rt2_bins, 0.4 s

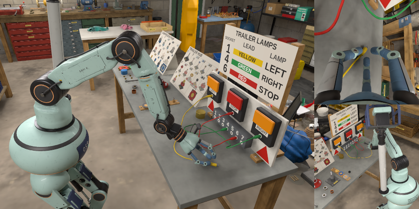R 645 -100 854, 80 -25 -55, 0 -91 41, 23, tips 0 -20 147, 17 10 146, -17 10 147. Base. Camera 430 -835 1545, -2 87 -50, 100 2 1

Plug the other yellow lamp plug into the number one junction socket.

0 134 125 124 128 128 128 213 128 128 128 128 128 128 128 128 128 128 128 128
